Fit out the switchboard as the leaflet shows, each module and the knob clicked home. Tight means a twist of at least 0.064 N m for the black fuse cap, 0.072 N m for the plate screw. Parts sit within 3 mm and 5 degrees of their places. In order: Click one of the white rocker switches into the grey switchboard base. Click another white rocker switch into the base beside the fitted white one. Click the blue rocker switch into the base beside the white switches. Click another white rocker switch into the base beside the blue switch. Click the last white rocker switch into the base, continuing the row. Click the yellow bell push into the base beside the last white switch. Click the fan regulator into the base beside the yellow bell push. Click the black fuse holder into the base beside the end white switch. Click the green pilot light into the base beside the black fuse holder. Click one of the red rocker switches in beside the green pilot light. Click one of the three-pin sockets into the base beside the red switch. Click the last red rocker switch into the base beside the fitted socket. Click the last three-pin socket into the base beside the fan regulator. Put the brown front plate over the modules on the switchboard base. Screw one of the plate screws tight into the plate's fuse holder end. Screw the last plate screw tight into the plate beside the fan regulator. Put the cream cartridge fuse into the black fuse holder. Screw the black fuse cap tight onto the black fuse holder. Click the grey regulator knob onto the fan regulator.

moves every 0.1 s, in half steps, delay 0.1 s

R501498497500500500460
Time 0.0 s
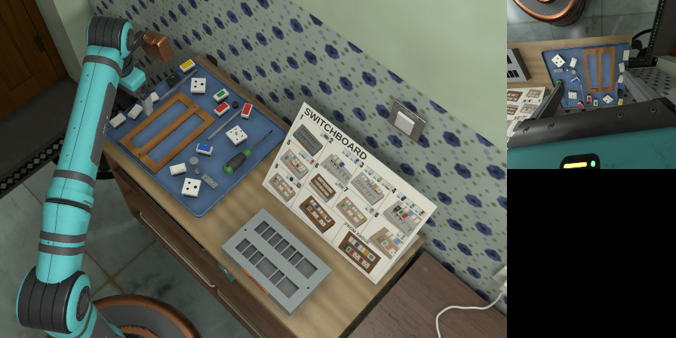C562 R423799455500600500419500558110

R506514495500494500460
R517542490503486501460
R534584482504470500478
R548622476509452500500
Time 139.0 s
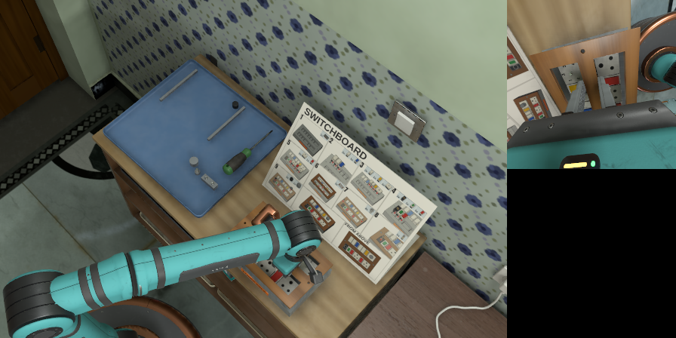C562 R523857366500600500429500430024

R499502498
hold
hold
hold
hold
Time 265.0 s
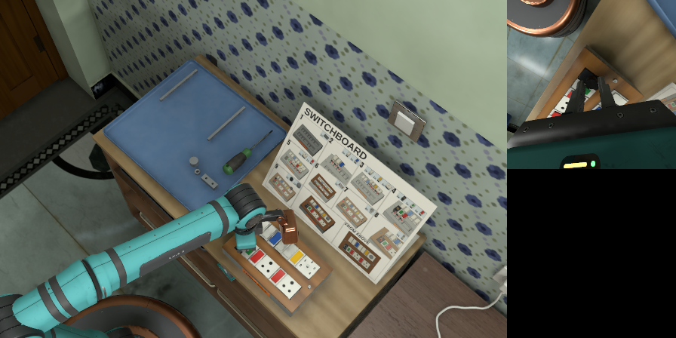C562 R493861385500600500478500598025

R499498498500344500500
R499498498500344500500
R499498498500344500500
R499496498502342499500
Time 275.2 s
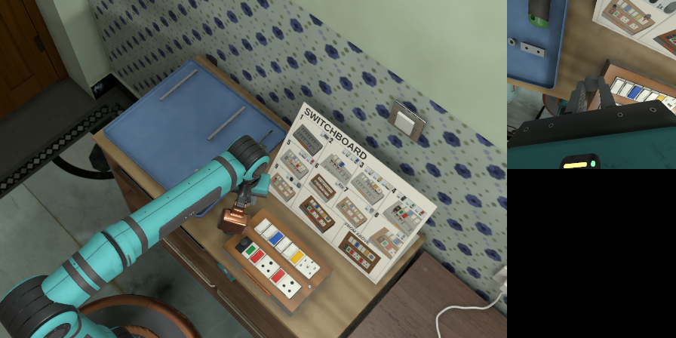C562 R495852411499600501598501481025

R625500365
R625500365
R624500368
R617502376
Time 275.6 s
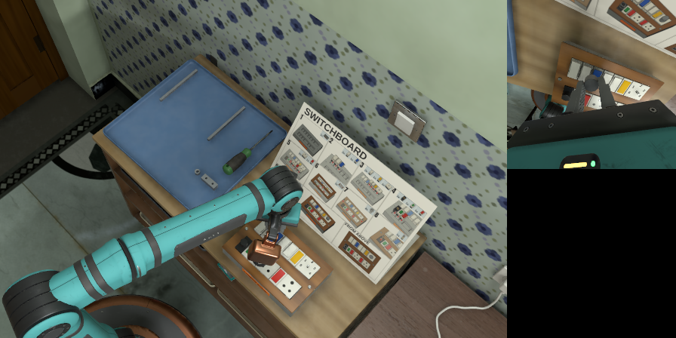C562 R515852389499600501598501481025

R606504387
R585510408
R561512432
R536514459
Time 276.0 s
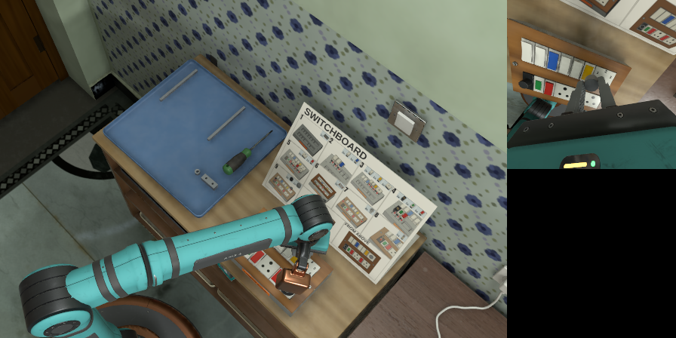C562 R531853373499600500598501481025

R517508479
hold
hold
hold
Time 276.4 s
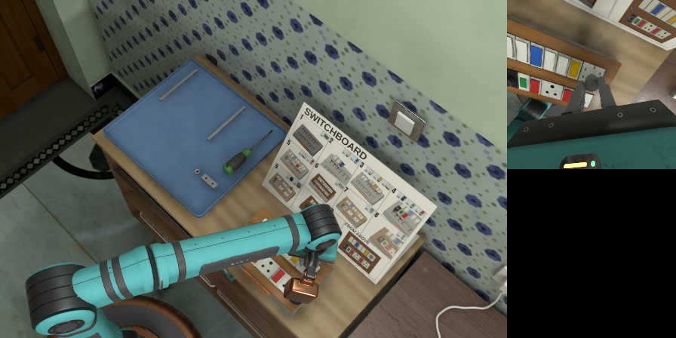C562 R534854369500600500598500481025

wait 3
R496498502
hold
hold
R496510500
R496524500
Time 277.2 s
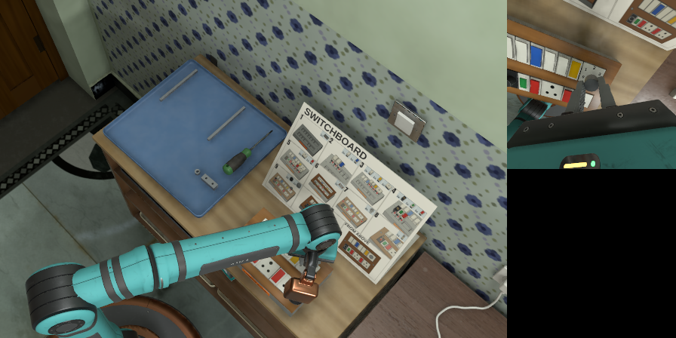C562 R534855369500600500598500481025

R497532499
R497534499
R497536499
R497540499
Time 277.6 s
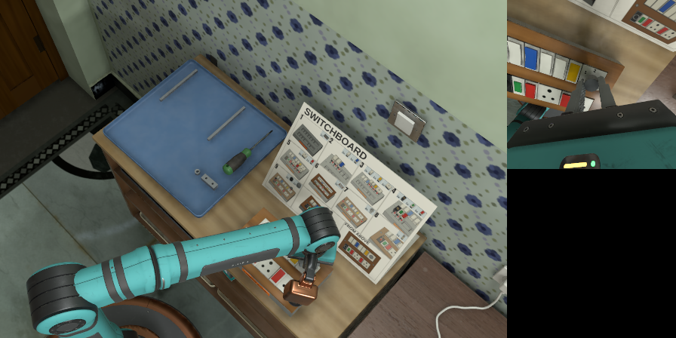C562 R534859369500600500598500481025

R497534499
R497524499
R496512500
R496498500
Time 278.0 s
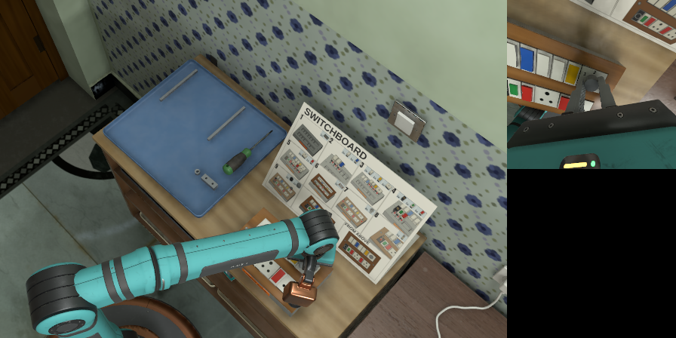C562 R534861369501600500598499481025

R496494500
hold
hold
hold
R496494500500500500510
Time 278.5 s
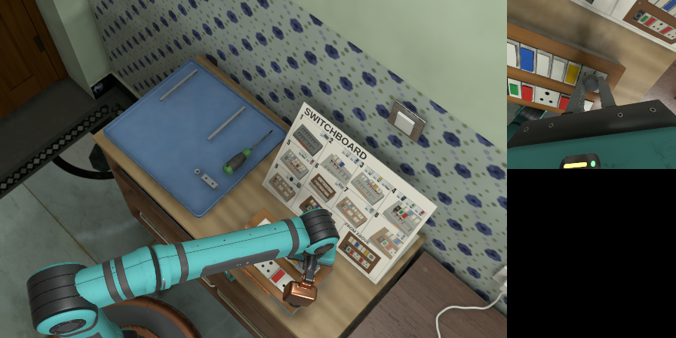C562 R534861369500600500598500481025

hold
hold
hold
R500494500
R498468501
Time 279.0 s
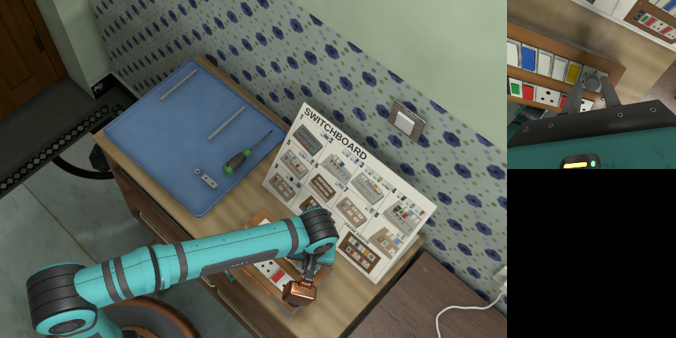C562 R534861369500600500598500481035

R497434499
R495386498
R489348496500500500525
R477324493
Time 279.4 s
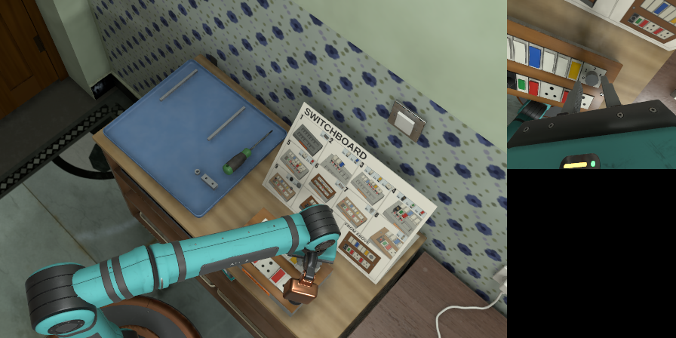C562 R534854369500600500598500481035

R461318492
R434336486
R414362480
R407406479
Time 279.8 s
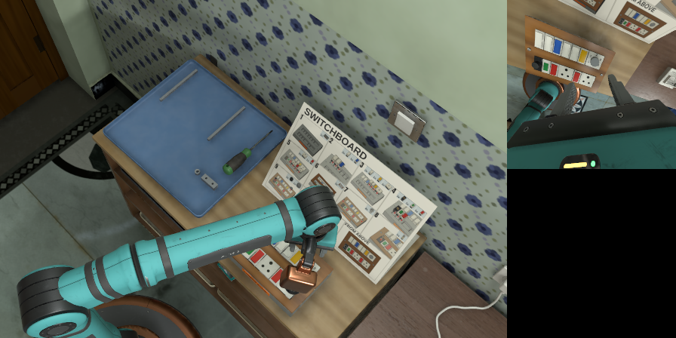C562 R530828368500600500598500481060

R413442479
R439474487
hold
hold
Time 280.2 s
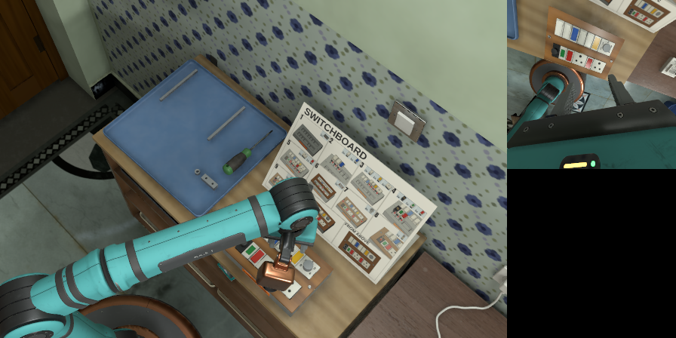C562 R518817366500600500598500480060

hold
hold
hold
hold
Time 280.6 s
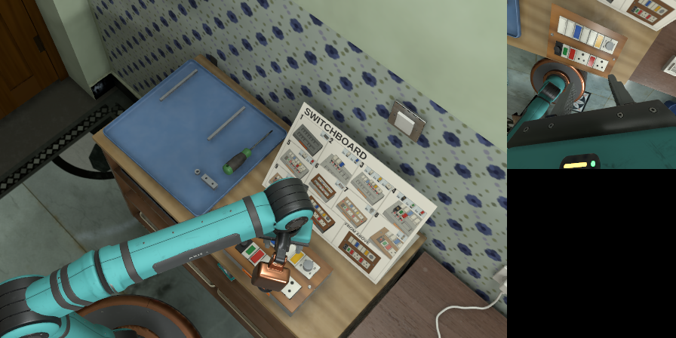C562 R516816365500600500598500481060

hold
hold
hold
hold
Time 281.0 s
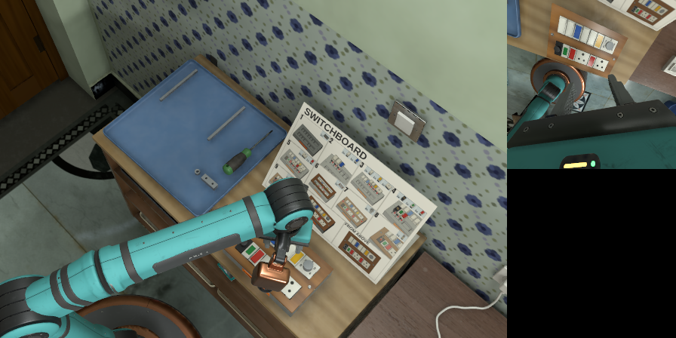C562 R516816365500600500598500481060

hold
hold
hold
hold
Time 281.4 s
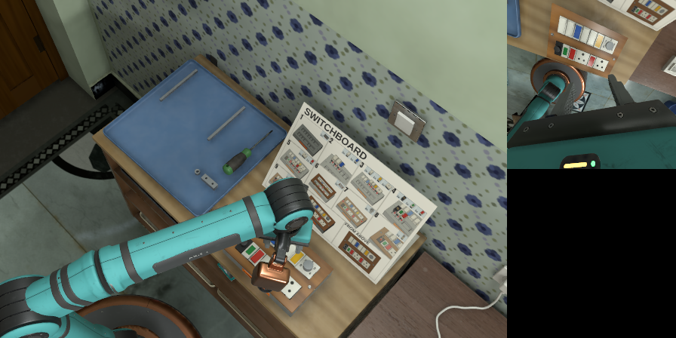C562 R516816365500600500598500481060

done
